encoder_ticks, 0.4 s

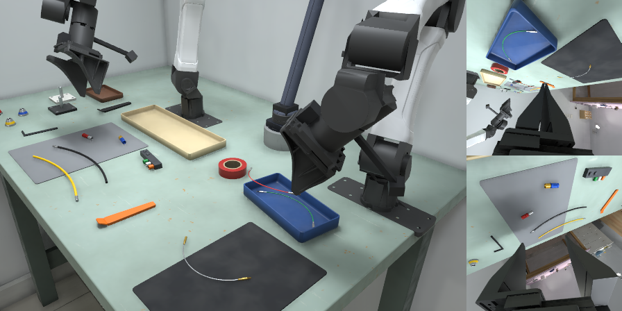R joints -24 -9 115 54 61 -20, 333 -343 924, 46 33 -82, -11 94 32, 75. L joints -12 -26 133 61 49 -71, 265 262 900, 29 -60 -74, 90 44 0, 2. Camera 701 591 1241, -59 -66 -47, -74 67 0
1779,1944,3361,2667,2741,1817,75,1912,1755,3560,2737,2609,1238,2

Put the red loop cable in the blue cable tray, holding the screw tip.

1779,1944,3361,2667,2741,1817,75,1874,1768,3568,2827,2587,1069,0
